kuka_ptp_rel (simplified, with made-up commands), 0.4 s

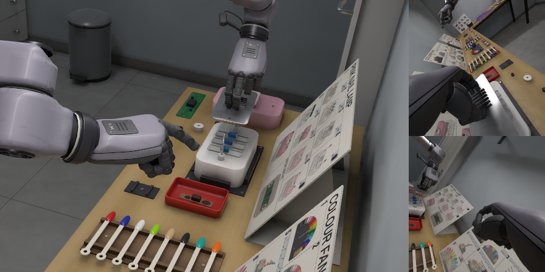R joints -34 23 127 66 -38 -53, 330 -201 293, 36 33 -88, 64 60 48, 0, tips 32 78 95, 26 110 122, 5 41 64, -11 37 59, -27 36 54. L joints -9 22 97 59 -84 -86, 326 293 173, 0 0 -100, -7 100 0, 36, tips 15 -21 124, 23 -72 125, 5 -73 125, -12 -43 56, -28 -40 51. Torso joints 700. Base. Camera 540 -801 759, -21 82 -53, 95 30 10

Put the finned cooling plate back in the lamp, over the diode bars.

R: PTP_REL {A1 0.09, A2 0.04, A3 -0.03, A4 0.01, A5 0.00, A6 0.04}
L: PTP_REL {A1 2.11, A2 -3.23, A3 -4.03, A4 -3.21, A5 -1.64, A6 -4.72}
L: GRIP(21.2)
